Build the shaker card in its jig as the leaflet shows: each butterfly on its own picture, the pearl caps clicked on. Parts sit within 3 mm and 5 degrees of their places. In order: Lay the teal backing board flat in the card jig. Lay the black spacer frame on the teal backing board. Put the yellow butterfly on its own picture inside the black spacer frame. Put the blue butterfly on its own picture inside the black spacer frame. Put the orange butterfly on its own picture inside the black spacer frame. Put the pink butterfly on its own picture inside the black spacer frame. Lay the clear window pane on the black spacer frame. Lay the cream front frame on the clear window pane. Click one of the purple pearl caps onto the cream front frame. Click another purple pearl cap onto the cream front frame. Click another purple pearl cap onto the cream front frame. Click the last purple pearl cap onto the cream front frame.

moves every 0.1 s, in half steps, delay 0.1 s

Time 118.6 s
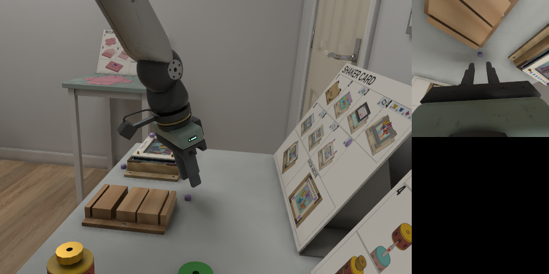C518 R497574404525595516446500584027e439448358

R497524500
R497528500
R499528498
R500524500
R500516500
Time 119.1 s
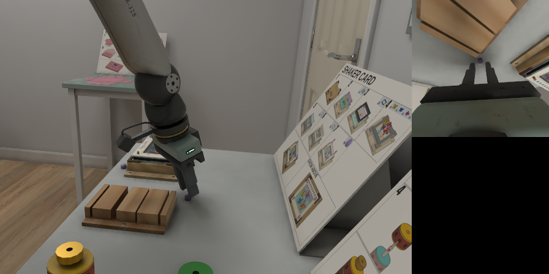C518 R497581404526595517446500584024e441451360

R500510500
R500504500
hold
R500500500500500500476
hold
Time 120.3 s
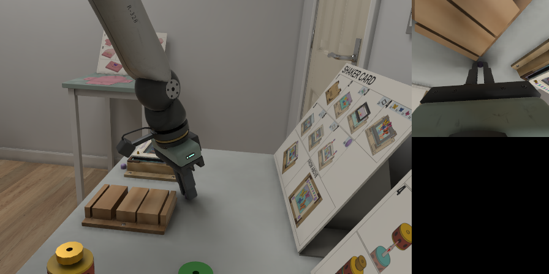C518 R497582404526595517445500584012e441452361

R486456539502490496500
R478454562502490496500
R471458579503488497500
R467462587502488499500
R468468582498488501500
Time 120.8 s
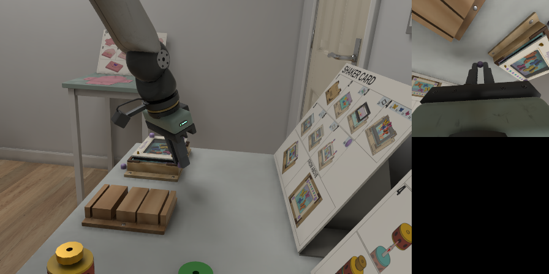C518 R491570419527594522437500578012e434447363

R474480568497488505500
R484494549497490505500
R490504528497492503500
R495510512500494500500
hold
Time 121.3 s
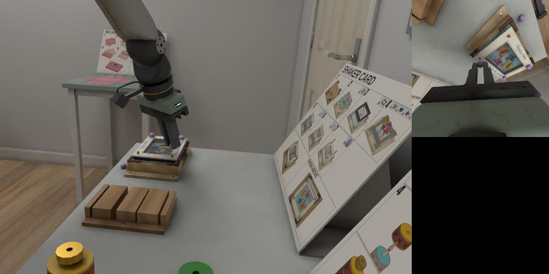C518 R486567433522595521430500572012e433448368

hold
hold
hold
R500504500
R502508499
R502512499
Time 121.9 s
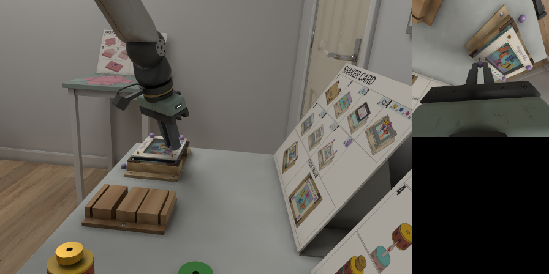C518 R486568433522595522430500571012e433449368

R502514499
R500514500
R500514500
R502514499
R502514499
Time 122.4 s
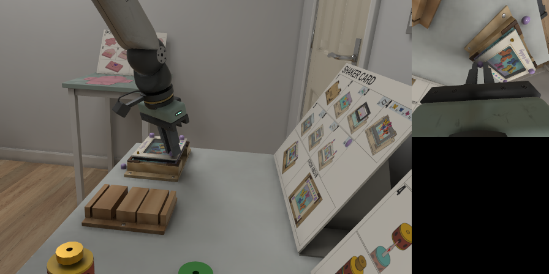C518 R486571433522595522430500571012e435451370

R500516500
R500516500
hold
hold
hold
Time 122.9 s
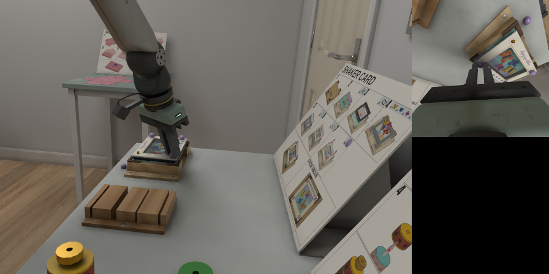C518 R486572433523595523430500571012e435451370

R500506500
R499498498
R499496498498500501500
R500496500
hold
hold
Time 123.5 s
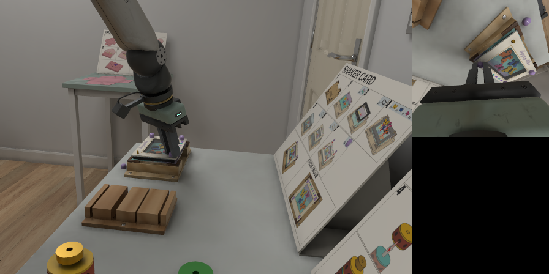C518 R486572433522595522430500571012e435451370

hold
R500502500
R501502502502500499511
hold
R500500500
hold
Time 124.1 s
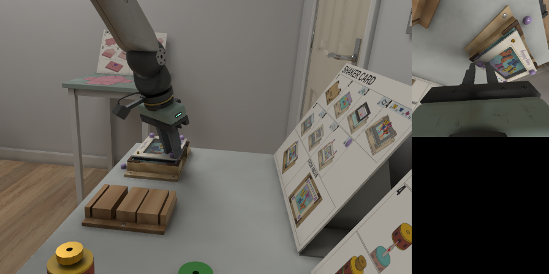C518 R486572433523595523430500571023e434451370

hold
R498490501502502499500
R493480501503508500500
R476474503505516503500
R458478507508522503503
R444490509511528506500
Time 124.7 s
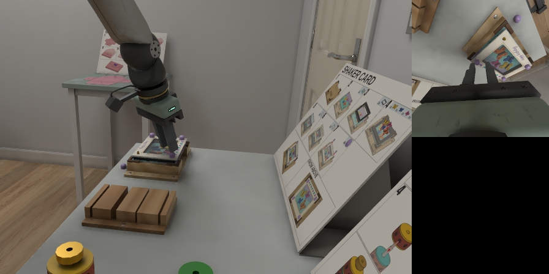C518 R484568433523594523434498575023e431448369

R437502513514532509500
R443506510511532509500
R448506508505534509500
R456506507501536507500
R463508506497536503500e446502539
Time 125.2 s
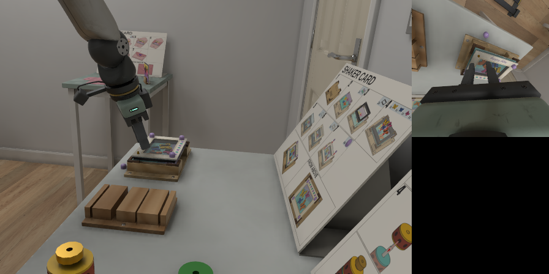C518 R467568436524594524463486592026e419444374

R468506506493534498500
R473504505488534495500
R476504506485534495500
R477506504485532495500
R484514503488530495500
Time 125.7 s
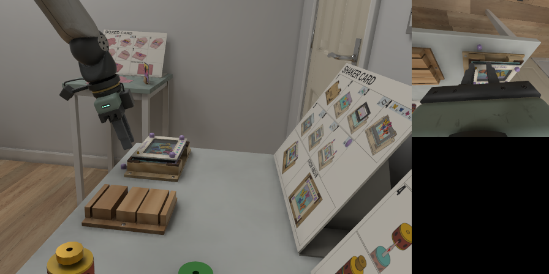C518 R459570437532595506495495600026e403446387

R487522503493526495500
R494522500496518498500
R499518498499510498500
R500510500500504500500
R498504501
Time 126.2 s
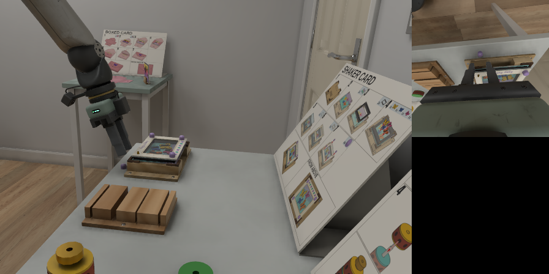C518 R457574438534594496513500599026e396452395

hold
hold
hold
R500506500
R498514501500500500497
R498524501
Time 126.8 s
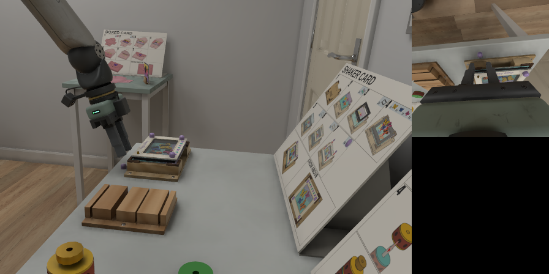C518 R457575438534594496513500599026e396452396

R498530501
R499528498
R500524500
R500516500
R500510500
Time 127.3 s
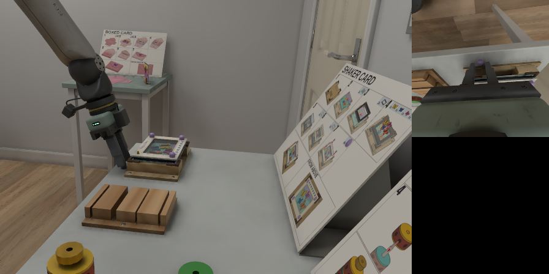C518 R457581438534594496513500599023e396457400

hold
hold
R500500500500498500476
hold
hold
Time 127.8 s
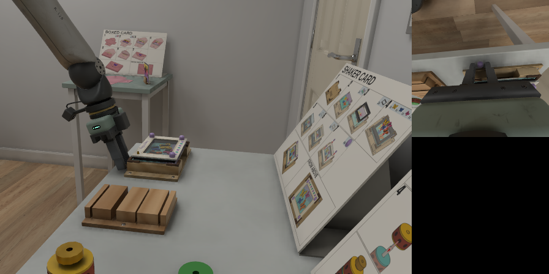C518 R457583438534594496513500599023e397457400

hold
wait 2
R500486500500498500500
R500472500500494500500
R500456500503486500500
R502450499504478502500
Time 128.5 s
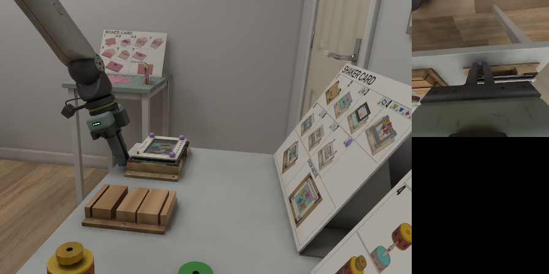C518 R457581438534594496511500599013e396455399

R506458498508474503500
R507474499511470506500
R509486498514468507500
R509490498514466507500
R510490496512464505500
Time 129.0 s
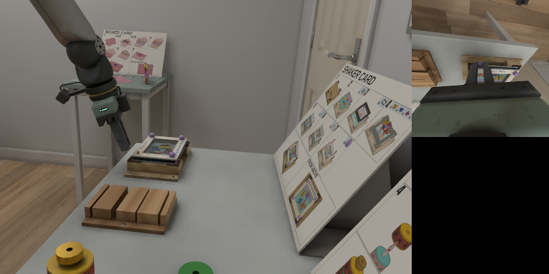C518 R458571438530595513484491598013e404446386

R510488496510464502500
R512488495504464499500
R514488495498466494500
R519486494492468491500
R520484493488470489500
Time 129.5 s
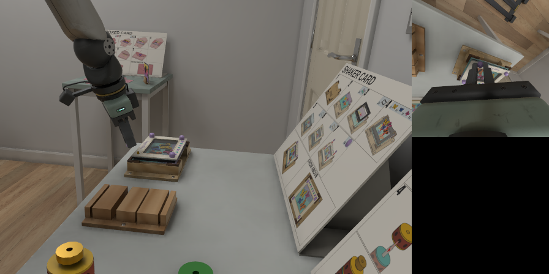C518 R461568437522594527452486587013e416442373

R519492494487474488500
R516502497488478489500
R510510499493484492500
R504512499497492497500
R499508498500496500500
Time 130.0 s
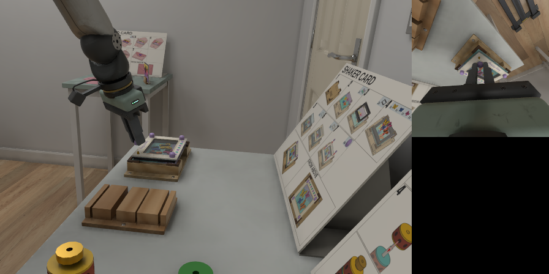C518 R466567435525594523433500574013e418443373

hold
hold
hold
hold
R500504500
R503508500
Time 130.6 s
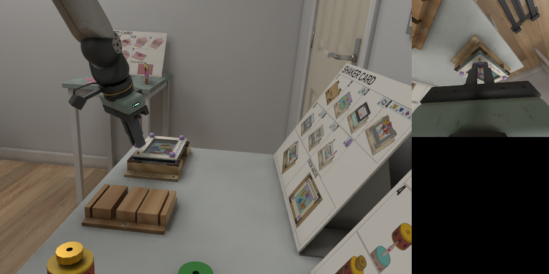C518 R465568435525594524432500573013e418443373

R503514500
R502518499
R500518500
R500516500
R500514500
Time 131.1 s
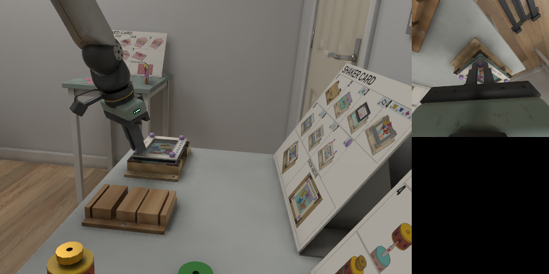C518 R466571435525594524432500573013e419445376

R500514500
R500514500
hold
hold
R500504500
R500496500
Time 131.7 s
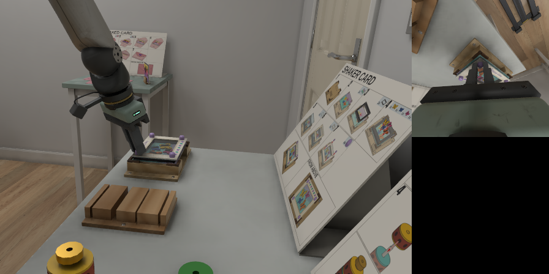C518 R466572435525594524432500573013e419445376

R500494500
hold
hold
hold
R500502500
R500504500502500499511
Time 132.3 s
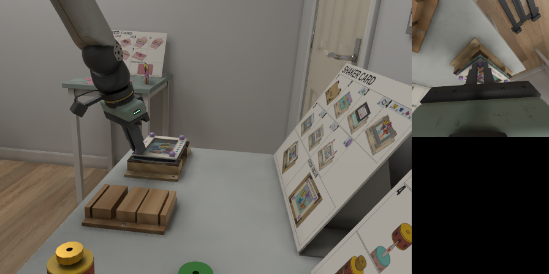C518 R466571435525594524432500573013e419445376

hold
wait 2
R500498500
R500490500
R500480500500500500505
R497460497e495480470
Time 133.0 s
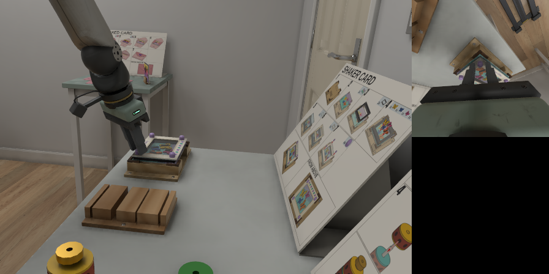C518 R466571435525594524432500573024e419445375

R495440491500500500514e487470455
R487424482e475462445
R480420477500500500514
R479422473
R479430476498500501505
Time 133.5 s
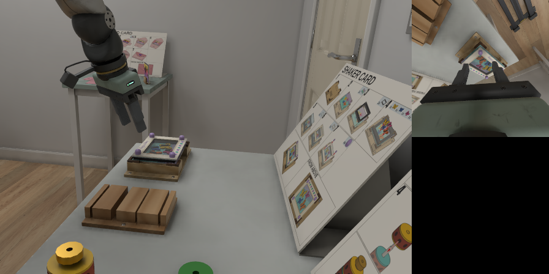C518 R463554432526593525432500573055e413436363

R484450482
R492470488
R496486495500500500500
hold
R500500500
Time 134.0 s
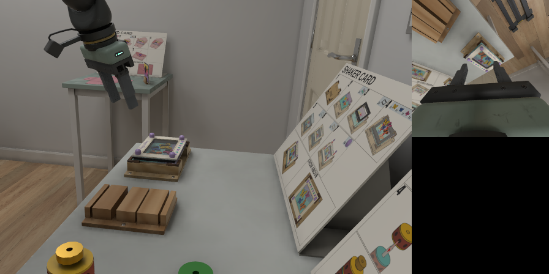C518 R460542427526594524432500573060e406431354

hold
hold
hold
hold
hold
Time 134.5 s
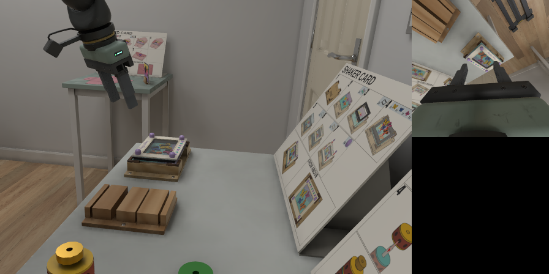C518 R460542427526594524432500573060e406431354

hold
hold
hold
hold
hold
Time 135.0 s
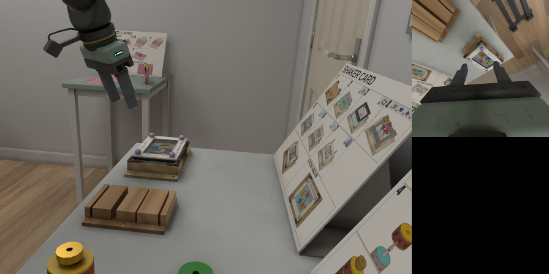C518 R460542427526594524432500573060e406431354

done
